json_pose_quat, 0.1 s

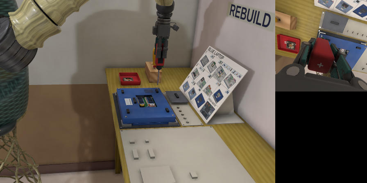R 811 -191 229, 0 2 -100, -62 -79 -2, 41. Camera -240 -1053 607, 66 63 -40, 71 -71 5
{"arm": {"position": [0.811, -0.191, 0.229], "rotation": [0.009, -0.945, 0.326, 0.003], "gripper": 0.041}}

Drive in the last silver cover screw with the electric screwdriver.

{"arm": {"position": [0.813, -0.191, 0.214], "rotation": [0.010, -0.945, 0.326, 0.002], "gripper": 0.032}}
